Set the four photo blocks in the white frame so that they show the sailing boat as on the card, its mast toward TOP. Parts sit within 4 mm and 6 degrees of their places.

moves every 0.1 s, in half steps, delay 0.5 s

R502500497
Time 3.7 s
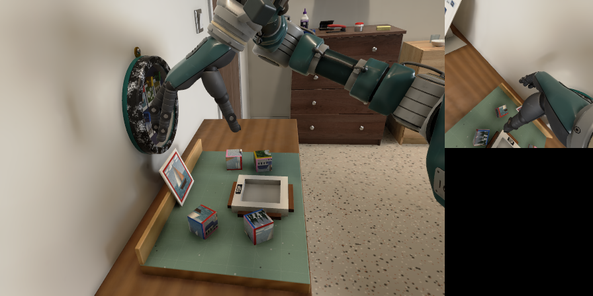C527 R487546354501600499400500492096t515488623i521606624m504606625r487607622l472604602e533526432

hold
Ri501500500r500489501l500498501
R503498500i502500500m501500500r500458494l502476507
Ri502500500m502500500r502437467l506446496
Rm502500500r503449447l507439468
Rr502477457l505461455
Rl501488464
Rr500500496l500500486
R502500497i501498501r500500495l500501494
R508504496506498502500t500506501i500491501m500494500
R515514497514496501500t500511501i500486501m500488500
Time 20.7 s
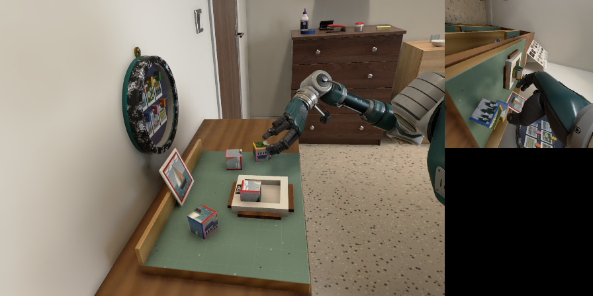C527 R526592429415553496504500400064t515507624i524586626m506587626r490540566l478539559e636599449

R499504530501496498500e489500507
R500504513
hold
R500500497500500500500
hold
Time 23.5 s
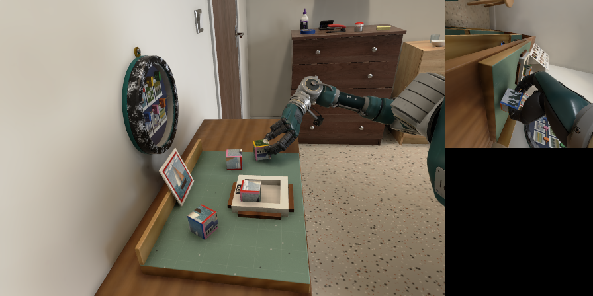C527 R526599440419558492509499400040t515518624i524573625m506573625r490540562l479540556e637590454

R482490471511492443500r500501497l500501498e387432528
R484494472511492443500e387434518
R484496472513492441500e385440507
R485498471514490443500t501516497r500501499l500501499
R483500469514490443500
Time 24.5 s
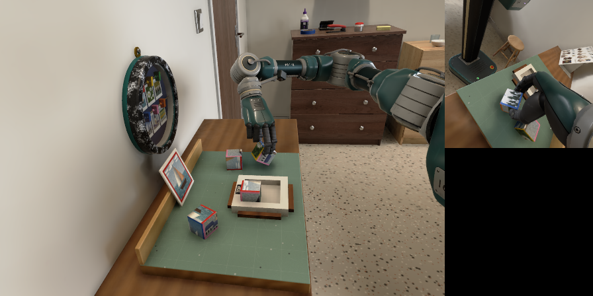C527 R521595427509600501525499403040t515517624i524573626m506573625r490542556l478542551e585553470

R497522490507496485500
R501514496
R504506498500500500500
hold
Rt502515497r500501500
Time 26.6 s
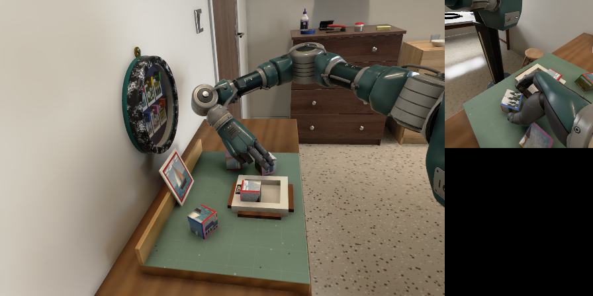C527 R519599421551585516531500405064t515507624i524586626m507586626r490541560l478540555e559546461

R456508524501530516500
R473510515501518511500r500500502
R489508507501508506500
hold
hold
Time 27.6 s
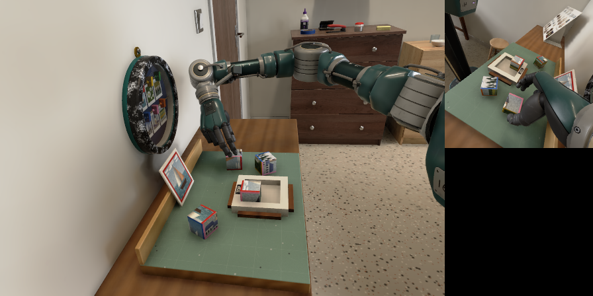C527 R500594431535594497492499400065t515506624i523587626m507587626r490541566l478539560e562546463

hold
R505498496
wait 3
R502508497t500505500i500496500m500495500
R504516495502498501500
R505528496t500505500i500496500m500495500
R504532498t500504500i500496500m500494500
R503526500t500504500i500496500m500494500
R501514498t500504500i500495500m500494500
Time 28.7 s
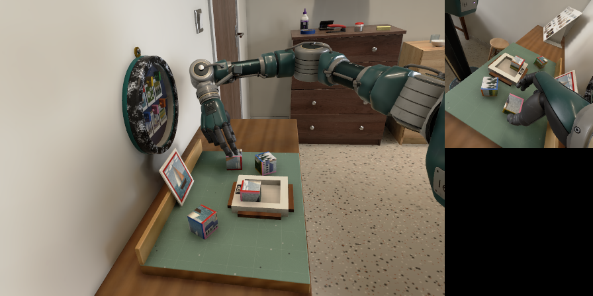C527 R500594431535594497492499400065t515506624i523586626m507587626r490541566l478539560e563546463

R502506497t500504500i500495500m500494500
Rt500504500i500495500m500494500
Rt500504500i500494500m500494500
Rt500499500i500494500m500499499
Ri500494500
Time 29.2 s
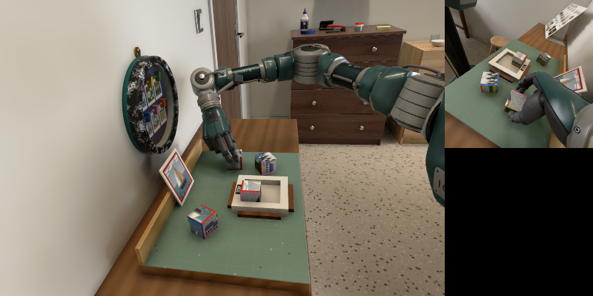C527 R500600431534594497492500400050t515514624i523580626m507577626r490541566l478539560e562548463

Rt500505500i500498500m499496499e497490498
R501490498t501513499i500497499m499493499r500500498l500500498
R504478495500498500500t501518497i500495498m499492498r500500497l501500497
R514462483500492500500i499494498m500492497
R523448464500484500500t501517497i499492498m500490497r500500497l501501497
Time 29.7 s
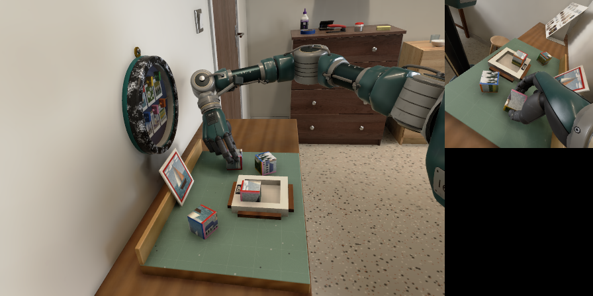C527 R500601431534594498492500400043t515514625i523572626m507573626r490541566l478539560e562548463

R536444431500472500500r500500497
R545448406500458500500l500500498
R549460389500450500500r499500497l500500498
R545470380500446500500
R539480376501442498500t500516497r500501497l500501498
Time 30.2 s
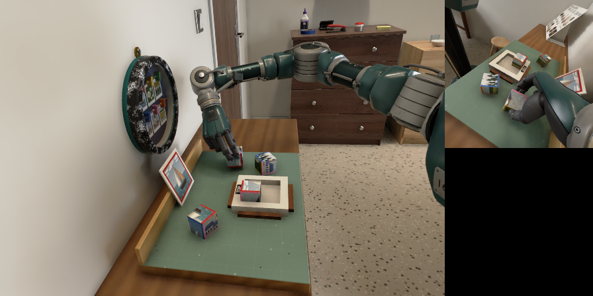C527 R502596429534594499496500400040t515517624i524572625m506571625r491540563l479539557e563545463

R532486375500440497500e421468438
R522494375498440499500e413468422
R516500375498440499500r499501499l500501499
R508506377500440500500
R498512379500440500500
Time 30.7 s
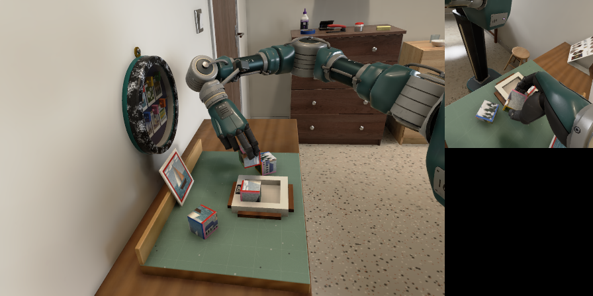C527 R512585404532594513536500407040t515516624i524572625m506571626r490540559l479540554e553540457

R487524383498440499500r500501499l500501499
R481534388498442499500
R477544406499450502500
R479550430499462502500
R485548461500478500500
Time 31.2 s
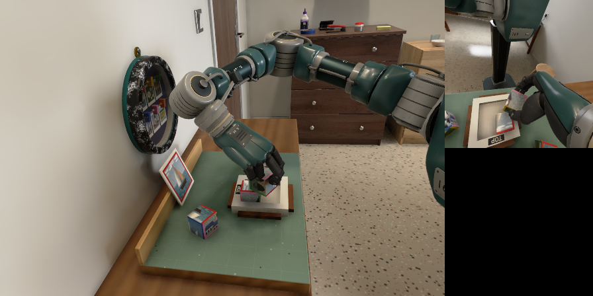C527 R516585372521594528579500439040t515516624i523571625m506571625r490542557l478541552e530534431

R494540482500490500500
R499526494
R501514498
R501506498
hold
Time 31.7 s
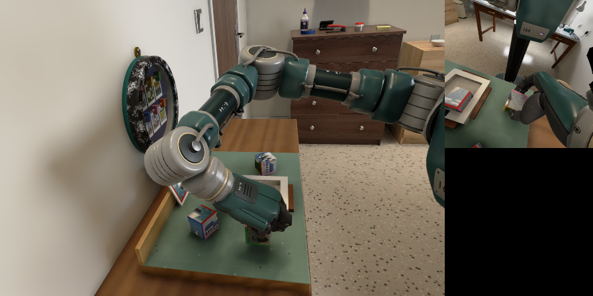C527 R510596349508594534598500478040t515516624i523571625m506571625r490543556l478542551e517540404

hold
Rt500513498i499495499m500493498
Rt500504500i500498500m500498500
R503502500t500499500i500501500m500501500
Rt500499500i500501500m500501500
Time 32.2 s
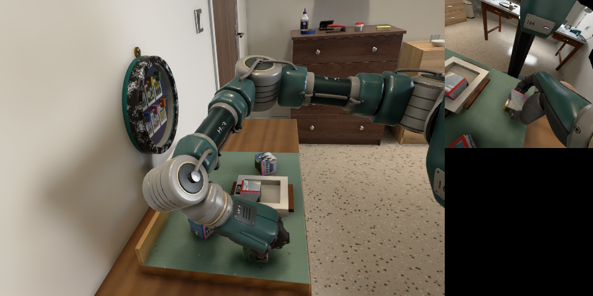C527 R509601348507594534598500481040t515516624i524571625m506571625r490543556l478542551e517542403

Rt500499500i500502500m500502500
R502498497t500498500i500503500m500502500
R502490497t500495500i500507500m500507500r500499501l500499501e501488496
R502478497500498500500t500490500i500512500m500513500r500497503l501498504
R504464498503488500500t500493500r500498506l500499503e504468485
R505456496506476499500t500497500i500507500r500499504l501498505e505454468
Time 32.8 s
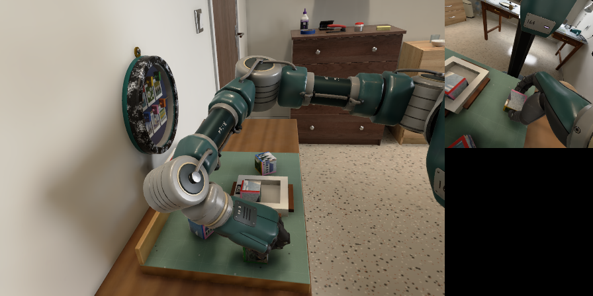C527 R509601348507594534598500480044t515514624i524573625m506573626r490543556l478542551e517542403

R506462495512460501500t500501500r500500503l500500503e506442447
R508476493514450501500r500500502l500500503e505454438
R509490495517444501500r500500502l500500502e506468441
R510494497516442502500r500500502e510464442
R511496499516442505500r500500502e512464449
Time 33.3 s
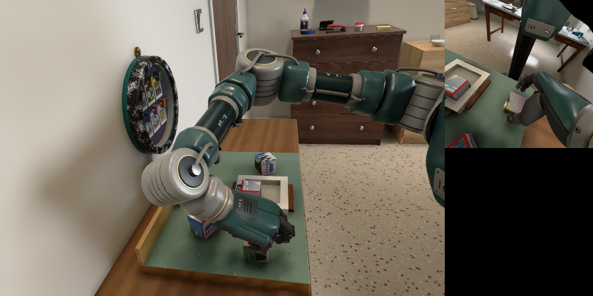C527 R509595348504593536599500489065t515506625i524586625m507586626r490540561l478540555e517535400

R512496497515442507500r500500502l501500501e517460450
R512498497514444508500r500500502e520458455
R510500497513444510500e520462462
R510502500513442510500l500499501
R510502500511442511500
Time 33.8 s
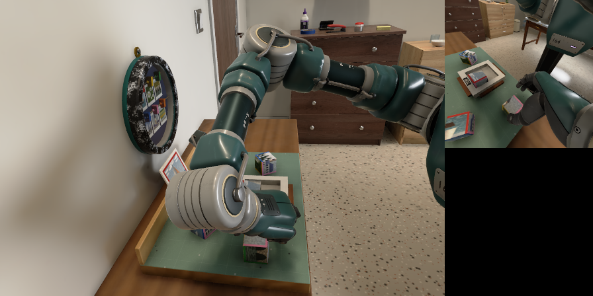C527 R510591348482588545593500537065t515507625i524587625m507586626r490540564l478540558e520524386

R512504501510444513500
R512504501509444515500
R510506503507446513500
R509506502503452512500
R507508501503466510500
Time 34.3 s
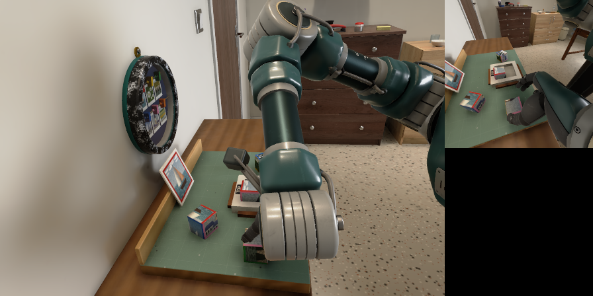C527 R511591348453580538562500578065t515507625i524587625m507586626r490540566l479539560e524515377

R506506499502480507500
R503504500500490503500
hold
hold
hold
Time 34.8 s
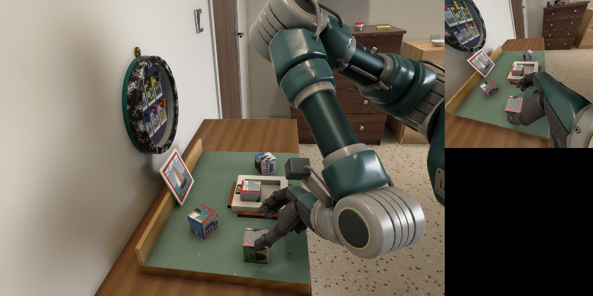C527 R512593348432572516523500597065t515507625i524587625m507586626r490540566l478539560e526511376

hold
hold
hold
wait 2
R503500500
hold
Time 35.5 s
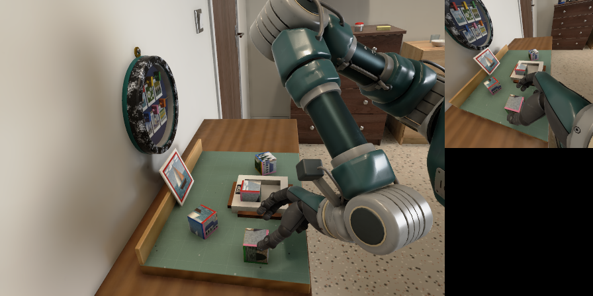C527 R512593348431571513519500598065t515507625i524587625m507586626r490540566l478539560e527511376

hold
R501500498
hold
R500502500t500502500i500497500m500497500
R502510504t500504500i500495500m500495500
R504522505t500504500m500495500
R503536502t500504500i500495500m500494500
R503542500t500504500i500495500m500494500e483538489
R501534498t500504500i500495500m500494500e482536496
R503520500t500504500i500495500m500494500
R503508500t500504500i500495500m500494500
R503504500t500504500i500495500m500494500
Rt500499500i500495500m500499499
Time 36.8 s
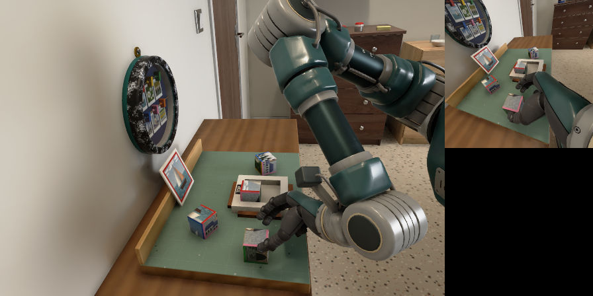C527 R512599349431571513519500598054t515511625i524581625m506580626r490540566l478539560e524516374

R501500498i500495500
Rt500505500i500499500m500496499
R501498498t500513498i500497499m500493498r500501498l501501498
R501490498t501518497i499495498m499492498r500500497
R502480501501500498500m499492498l501500497
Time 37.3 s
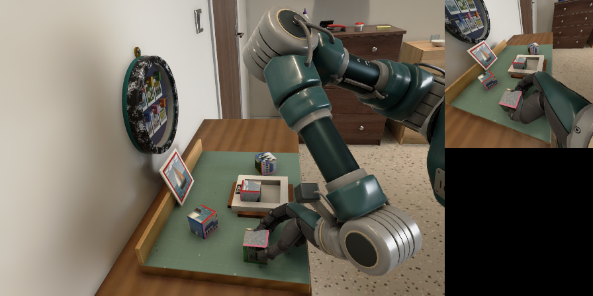C527 R512603349431571513519500598043t516515625i524573626m507572626r490540566l478539560e523519374

R500462513501490488500i499493499m499491498r500500497l501500497
R499450527497478478500r500500497
R496448540497466468500m500490497r500500497l500500498e525448614
R496454548500460462500r500500497l500500498e538450624
R496460548502460458500e541466626
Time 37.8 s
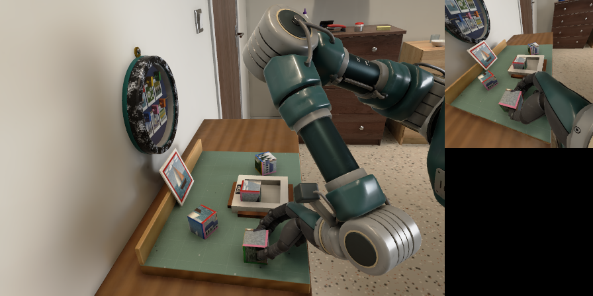C527 R512602349431571513519500598040t516517624i524572625m506572625r490540564l479540558e523518375

R496466545505460458500r500501497l500501498
R494470543509458459500
R494474543514458460500
R494476543518458461500t500516497r499501499l500501498
R495480542520458462500
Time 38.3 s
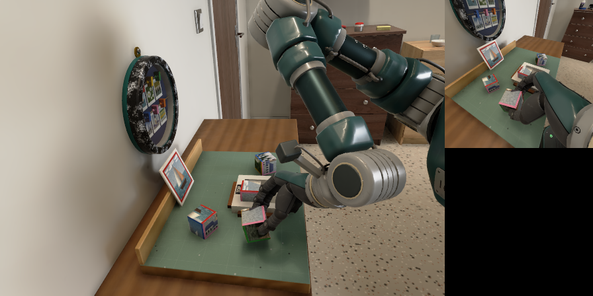C527 R512591358450587497494500600040t516516624i523572625m506571626r490540560l479540554e531507402

R495482542521458463500
R496484540524458463500r500501499
R496486538527458465500
R496488538529458469500e513500515
R499492537532458472500e510498510
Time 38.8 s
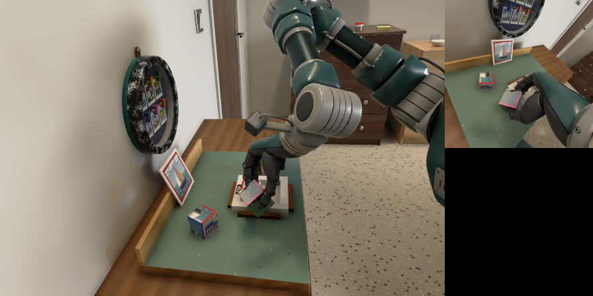C527 R512585369487599494458500591040t516516624i523572625m506571626r490541557l478541552e540508425

R500494538534458473500e506498505
R499500537535458474500
R499504537537458478500
R502510537539458482500
R505518536538460484500
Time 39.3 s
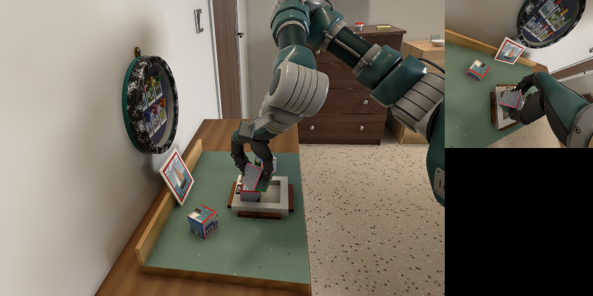C527 R511581381516597516427501569040t515516624i523572625m506571626r490542556l478541551e543509431

R505534532535464487500
R505548526530470491500
R505550514518482496500
R502540504
R501526498502498501500
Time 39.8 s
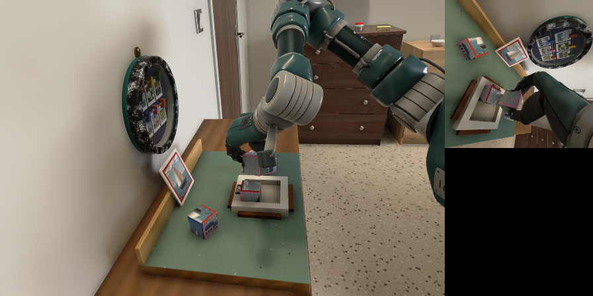C527 R511582392521582553407500537040t515516624i523572625m506571626r490542556l478541551e543509431

R502516497
hold
hold
hold
hold
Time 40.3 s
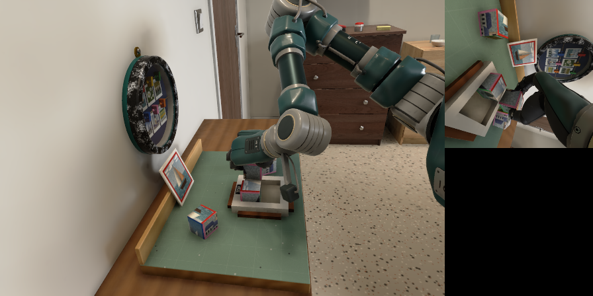C527 R511592398515570569402501520040t515516624i523572625m506571626r490542556l478541551e538513429

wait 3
R501506493497500498500
R497512488
R499514489497498498500
R499510492
R502510497
R501514498
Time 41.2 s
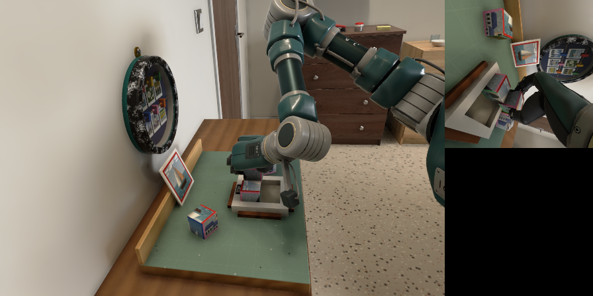C527 R511594398514570570402501520040t515516624i523572625m506571626r490542556l478541551e537514428

R501516498
R498516499
R500512500
R501508498
hold
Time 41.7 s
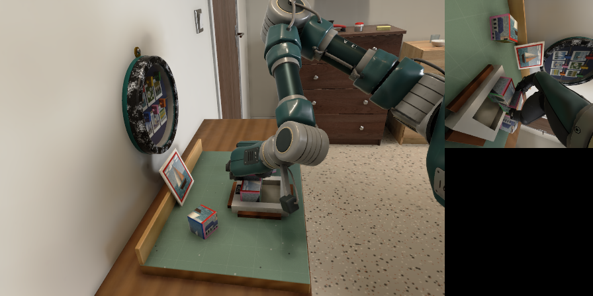C527 R511597396515572568402503519040t515516624i523572625m506571626r490542556l478541551e535516427

R501500498
hold
hold
R501500498t499512499i500495499m500492498r500501500
Rt500504500i500498500m500497500
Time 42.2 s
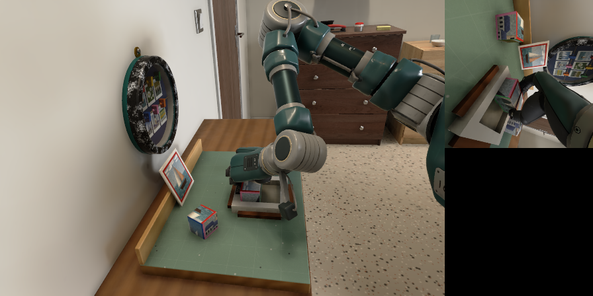C527 R510601396515571568402503519040t515516624i523572625m506571626r490542556l478541551e534518427

Rt500499500i500501500m500501500r500499500
R504500498i500502500m500502500r500499500
Rt500499500i500503500m500502500
Rt500498500i500503500m500502500
R501490498t500495500i500507500m500507500r500500501l500499501e506490499
R500478497t500490500i500512500m500513500r500498503l501498503
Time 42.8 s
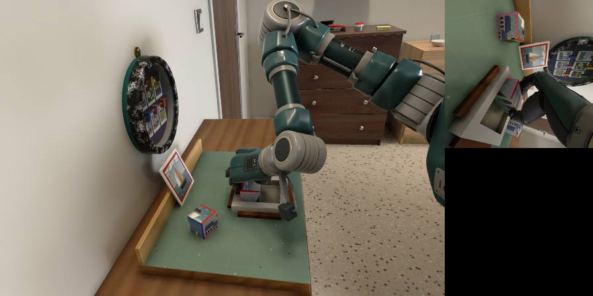C527 R510601396515571568402503519042t515515625i524572626m506572626r490542556l478541551e534518427

R496458492496504502500t500493500r500499506l500498505
R487444485488508503500t500497500
R467448467474518508500r500500503l500500502
R447464451460526512500r500500502l501501503
R437482441452530516500r500500502
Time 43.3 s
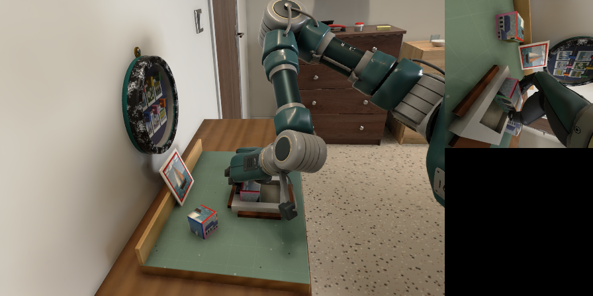C527 R510599396515572568402503519056t515509625i524581626m506580626r490541557l478540552e535516426

R437494441452532519500r500500502l500500502
R441502442453532522500r500500502l500500501
R444508441455530526500r500500502l500499501
R447514444459528526500e482520491
R453516450466526524500
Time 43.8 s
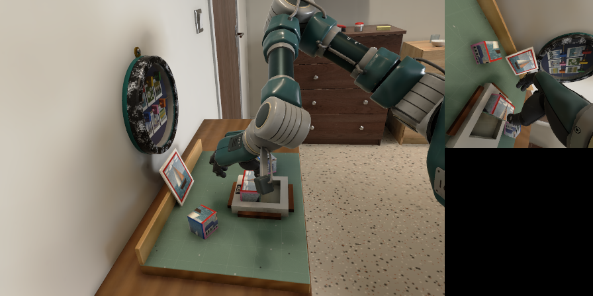C527 R500590386518588544406502535065t515506625i524586626m506586626r490540563l479540558e538514429

R467516464475520519500
R482512478483512512500
R493508489
R499502494498502503500
hold
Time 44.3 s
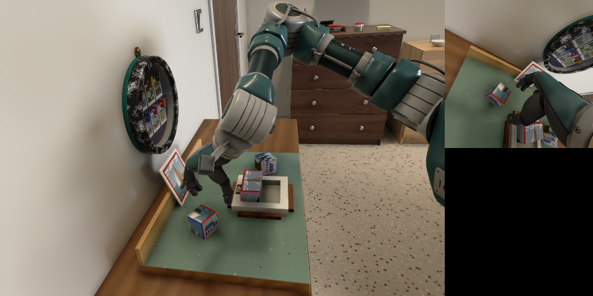C527 R485593371506600505419501558065t515506625i524587626m506586626r490540566l478539559e533519427

hold
R503498500
hold
hold
hold
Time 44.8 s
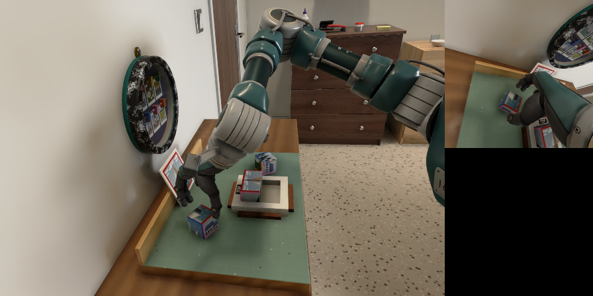C527 R482595367500600498422501563065t515506625i524587626m506586626r490540566l478539559e531521426

R499506502501500498500t500505500i500496500m500495500
R498514503
R498524503501500498500i500496500m500495500
R500526500t500504500i500495500m500494500
R501522498t500504500i500495500m500494500
R504514498t500504500i500495500m500494499
Rt500504500i500495500m500494499
Rt500504500i500495500m500494500
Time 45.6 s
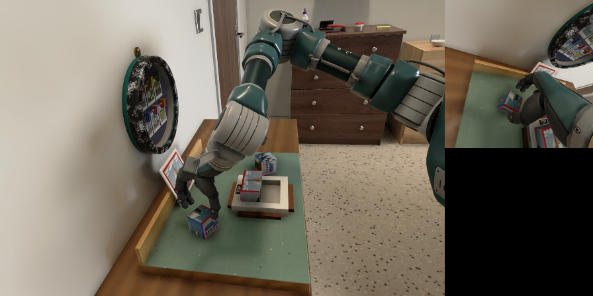C527 R481597368501600498422502563057t515511625i524583626m506582626r490540566l478539559e531523426

R501498498t500504500i500494500m500495500
Rt500499500i500494500m500501500
Ri500497500
R501498498t500507499i500498499m500496499
R501490498t501514498i499496499m500493498r500500497l501501498
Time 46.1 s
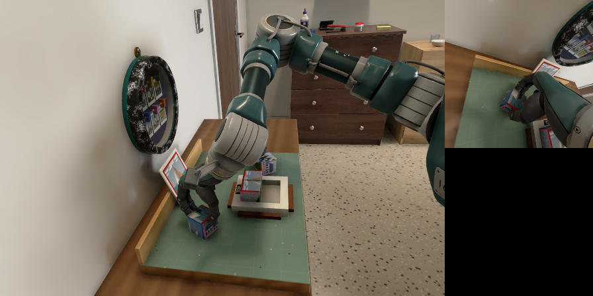C527 R481601368501600498422502563044t515516625i524575626m506573625r490540566l478539559e530524426

R506480499502502501500t501518497i499494498m500491498
R516460505502512501500r500500497l501501497
R533446510500522500500i499492499r500500497
R554442522500538500500r500500497l500500498e522466507
R572448531500552500500r500500497l500500498e523466506
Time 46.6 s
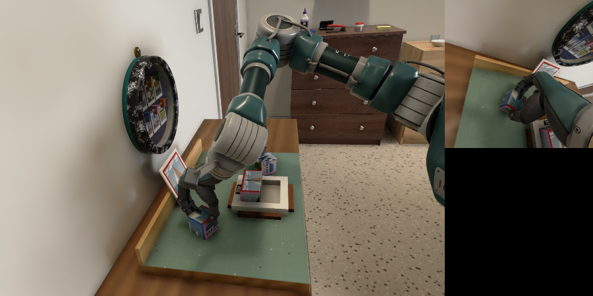C527 R481600368501600498422502563041t515516624i524572625m506572625r490540565l479539559e530524426

R580458534500560500500
R583466534500562500500r500501497l500501498e525466507
R583476534500562500500e529460502
R583480534500562500500e529468508
R583488534501560498500r499501498l500501498e523484516
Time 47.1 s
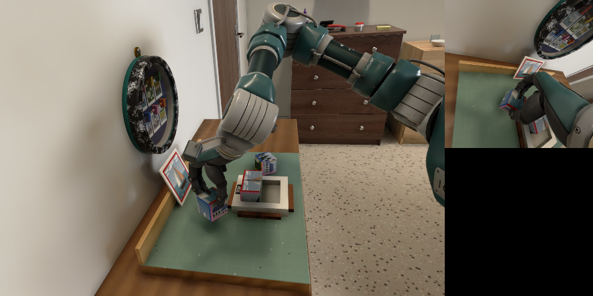C527 R491588373500600498441501580040t515517624i524572626m507572625r490540560l479540555e535517427

R580496534501558498500e520494523
R567518527501550498500e511504521
R551536519498538499500r500501499e502514517
R528544509498522499500
R512538504
